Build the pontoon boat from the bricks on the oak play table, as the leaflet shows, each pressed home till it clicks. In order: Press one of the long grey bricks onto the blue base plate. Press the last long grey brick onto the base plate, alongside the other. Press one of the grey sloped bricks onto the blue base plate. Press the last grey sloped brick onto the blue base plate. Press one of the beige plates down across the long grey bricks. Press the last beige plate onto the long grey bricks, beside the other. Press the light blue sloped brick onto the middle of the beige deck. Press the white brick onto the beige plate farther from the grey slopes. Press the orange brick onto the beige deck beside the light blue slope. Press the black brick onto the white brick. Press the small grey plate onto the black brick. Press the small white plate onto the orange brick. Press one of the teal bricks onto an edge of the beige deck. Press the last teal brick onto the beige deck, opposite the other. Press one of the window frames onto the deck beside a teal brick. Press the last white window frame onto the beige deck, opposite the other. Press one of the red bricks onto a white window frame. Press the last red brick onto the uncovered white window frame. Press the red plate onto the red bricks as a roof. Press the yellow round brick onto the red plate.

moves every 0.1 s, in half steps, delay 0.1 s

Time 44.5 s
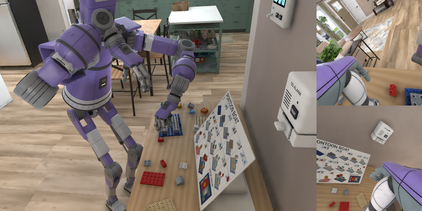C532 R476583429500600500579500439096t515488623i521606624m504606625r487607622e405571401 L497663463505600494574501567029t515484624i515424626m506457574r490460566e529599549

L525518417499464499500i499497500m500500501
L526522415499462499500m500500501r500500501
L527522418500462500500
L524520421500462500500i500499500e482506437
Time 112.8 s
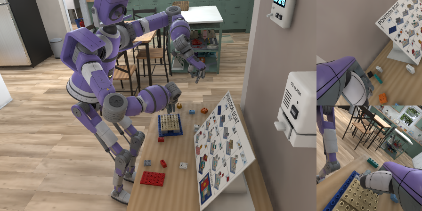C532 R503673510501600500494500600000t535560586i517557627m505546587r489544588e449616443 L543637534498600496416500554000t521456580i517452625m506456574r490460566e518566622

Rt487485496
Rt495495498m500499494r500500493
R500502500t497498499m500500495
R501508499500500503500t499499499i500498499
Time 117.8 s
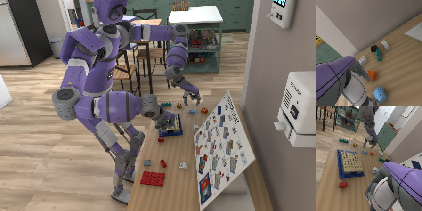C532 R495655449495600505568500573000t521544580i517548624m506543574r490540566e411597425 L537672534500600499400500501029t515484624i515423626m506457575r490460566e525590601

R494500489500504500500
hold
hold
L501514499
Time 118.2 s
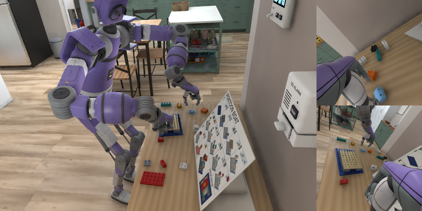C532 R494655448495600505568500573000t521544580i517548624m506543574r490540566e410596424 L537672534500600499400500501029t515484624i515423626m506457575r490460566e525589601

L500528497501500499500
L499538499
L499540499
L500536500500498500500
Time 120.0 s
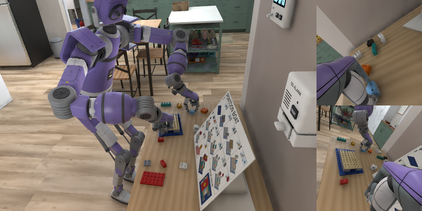C532 R494655448495600505568500573000t521544580i517548624m506543574r490540566e410596424 L537683534500600500400500500016t515476625i515434626m506456574r490460566e524596597

Lt501482495i502516495m500500497r500500497
Lt502481495i503517495m500500497r500500497
Lm500500497r500500497
Lm500500497r500500497
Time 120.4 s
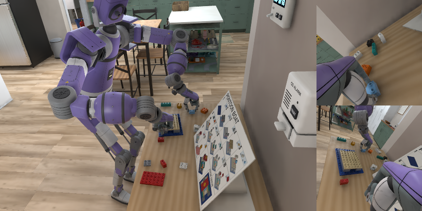C532 R494655448495600505568500573000t521544580i517548624m506543574r490540566e410596424 L537683534500600500400500500015t515475624i515434625m507456570r490460562e524596597

Lt501482495m500500497r500500497
L500496500
L500482500m500500497r500499498
L498464496
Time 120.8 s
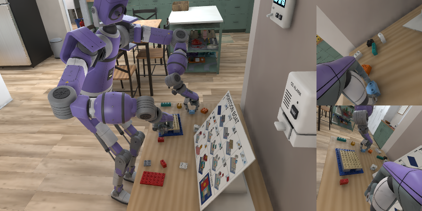C532 R494655448495600505568500573000t521544580i517548624m506543574r490540566e410596424 L537682534500600500400500500015t515475624i516434625m507456567r490460559e524595598

L489446476501498501500m500500497r500499498
L478436456503494500500e510470460
L462442438503494500500e507476433
R500500500 L448452430503494500500t502483495m500499499r499499499e503488421
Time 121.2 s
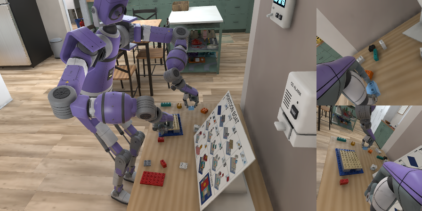C532 R494655448495600505568500573000t521544580i517548624m506543574r490540566e410596424 L534671528500600501400500498015t515475624i516434625m507456563r490459556e525590591

L429464429e497500415
L418480438501498501500e490512417
L412494445e483522419
L410506450500500500500e477528422
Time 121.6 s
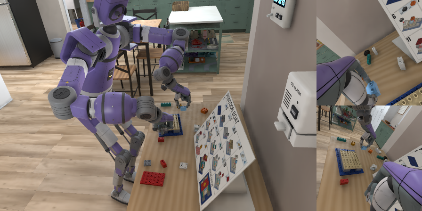C532 R494655448495600505568500573000t521544580i517548624m506543574r490540566e410596424 L518664514500600502400500495015t515475624i516434625m507455563r489458556e523592573

L423520459497500500500e475532433
L444528470
L468532484
L490528496
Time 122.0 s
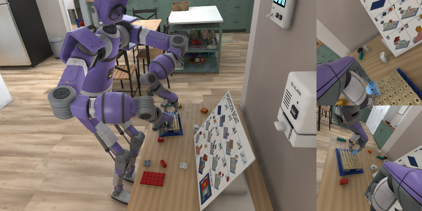C532 R494655448495600505568500573000t521544580i517548624m506543574r490540566e410596424 L503669506500600501400500495015t515475624i516434625m507455563r489458556e519598563

L499520501
L500508500
hold
hold
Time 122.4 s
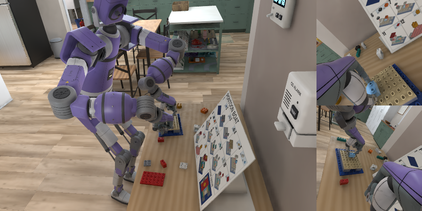C532 R494655448495600505568500573000t521544580i517548624m506543574r490540566e410596424 L503672506500600501400500495015t515475624i516434625m507455563r489458556e518600563

L500502500
L500506500500498497500
L500508500t503483496r500499500
L500506500
L500506500
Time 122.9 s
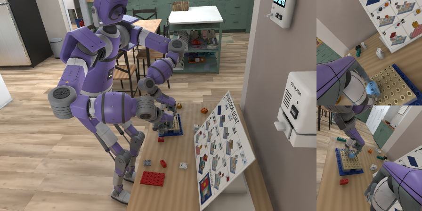C532 R494655448495600505568500573000t521544580i517548624m506543574r490540566e410596424 L503673506501600501400501494015t516475624i516434625m507455563r489457556e518601562

L500508500
L500512500
L500514500
L500518500
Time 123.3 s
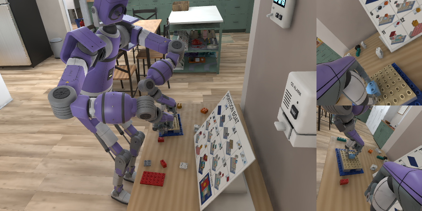C532 R494655448495600505568500573000t521544580i517548624m506543574r490540566e410596424 L503675506501600500400501494015t516475624i516434625m507455563r489457556e517602562

L500520500
L500516500
Lt501483496i502518495
hold
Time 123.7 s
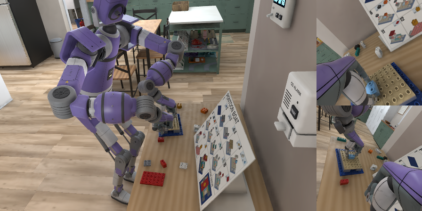C532 R494655448495600505568500573000t521544580i517548624m506543574r490540566e410596425 L503675505501600500400501494015t514475624i515434625m507455563r489457556e517603562

hold
L500508503
L500500503t502487497i502514496e503494497
L499500501t501496499i501505499
Lt499500500i500499500
Lt500501500i500499500
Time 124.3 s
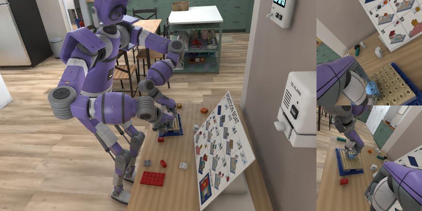C532 R494655448495600505568500573000t521544580i517548624m506543574r490540566e410597424 L503675506501600501400501494017t514476624i515433626m507455563r489457556e517602562

Lt500502500i500499500
Lt500502500i500498500
Lt500505500i500494500m500500502r500501502
Li500493500m500501506r500501505
Li500495500m500502507r500501505
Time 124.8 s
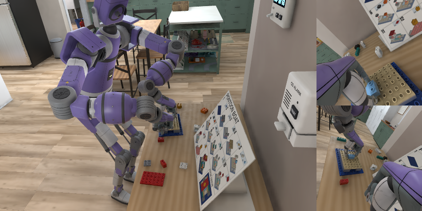C532 R494655448495600505568500573000t521544580i517548624m506543574r490540566e410597424 L503675506501600501400501494023t514480624i515428626m507455564r489457557e517602562

Lm500501507r500501505
Lm500500505r501501505
Lm500499504r501501504
Li500501500
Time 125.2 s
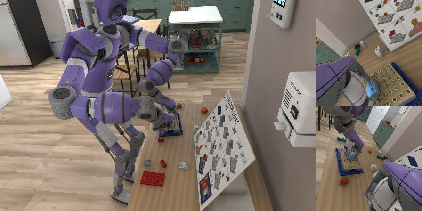C532 R494655448495600505568500573000t521544580i517548624m506543574r490540566e410597424 L503675506501600501400501494026t514482624i515424626m507457573r490459564e517602562

Lr500501501
hold
L500496500
L500480500
L507464501t500502500i500498500
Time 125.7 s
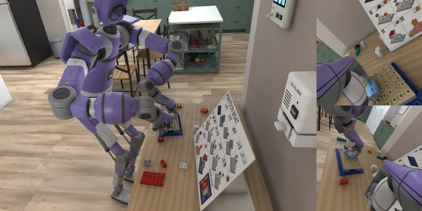C532 R494655448495600505568500573000t521544580i517548624m506543574r490540566e410597424 L503675506501600501400501494026t514482624i515425626m507456574r490460566e518601562

L534454507500498500500
L563452515500494500500
L586464522500490500500t501501500e523458549
L599474523499490501500e521464554
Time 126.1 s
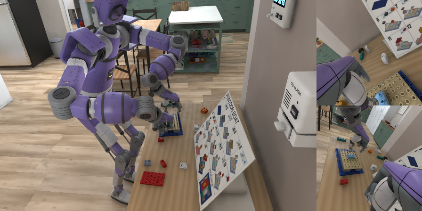C532 R494655448495600505568500573000t521544580i517548624m506543574r490540566e410597424 L512665508501600500400501491029t514483624i515423626m507456574r490460566e522594569

L606484527499490501500e516472553
L606492533500490500500e513478553
L603504538501492499500e509488549
L597518543503494500500e504500542
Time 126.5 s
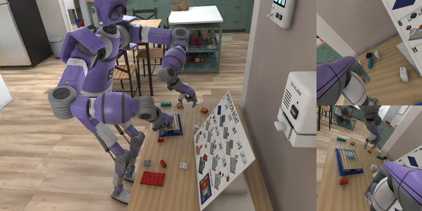C532 R494655448495600505568500573000t521544580i517548624m506543574r490540566e410597424 L534662514500600501401500484029t515484624i515423626m507456574r490460566e525589580

L595526550503494500500e503502541
L591528554503496500500e502502540
L593522556e502500540
L591514554499498499500
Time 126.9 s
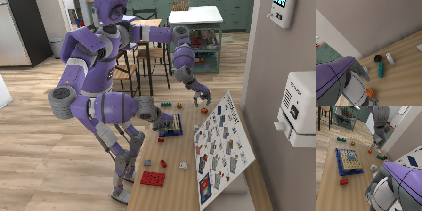C532 R494655448495600505568500573000t521544580i517548624m506543574r490540566e410596424 L554668524500600503402500481029t515484624i515423626m507456574r490460566e526589588

L594510554497496500500
L596506556496496499500
L585506549496498499500
L568508541496498499500e499502513
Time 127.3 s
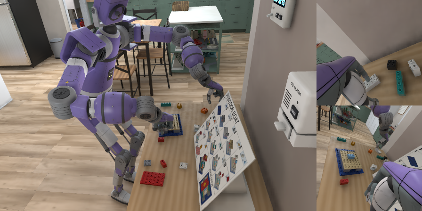C532 R494655448495600505568500573000t521544580i517548624m506543574r490540566e410597424 L574670536500600501402500479029t515484624i515423626m507456574r490460566e525591595

L544514527
L523516513
L507514504
hold
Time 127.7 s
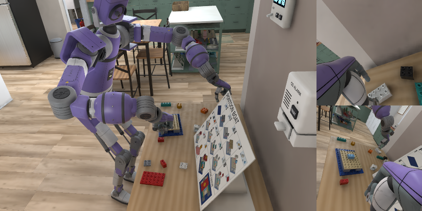C532 R494655448495600505568500573000t521544580i517548624m506543574r490540566e410597424 L583673541500600500402500478029t515484624i515423626m507456574r490460566e525592595

hold
hold
hold
L499514499
L497528497
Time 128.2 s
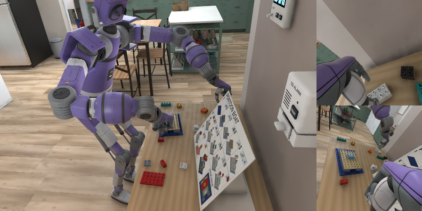C532 R494655448495600505568500573000t521544580i517548624m506543574r490540566e410597424 L583675540500600500402500478029t515484624i515423626m507456574r490460566e525592595

L497538497
L499538499
L499534501
L500526500
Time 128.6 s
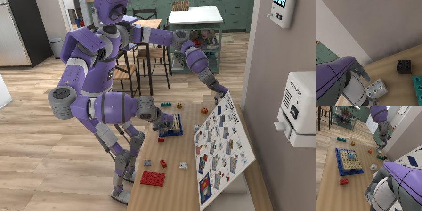C532 R494655448495600505568500573000t521544580i517548624m506543574r490540566e410597424 L582681540500600500402500478029t515484624i515423626m507456574r490460566e524597592

hold
L500504500
hold
Lt500497500i500504500
Lt500495500i500506500
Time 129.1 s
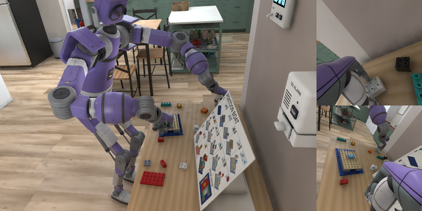C532 R494655448495600505568500573000t521544580i517548624m506543574r490540566e410597424 L582683540500600500402500478029t515484624i515423626m507456574r490460566e524599592

Lt500495500i500506500
Lt500496500i500507500
Lt500496500i500507500
Li500507500
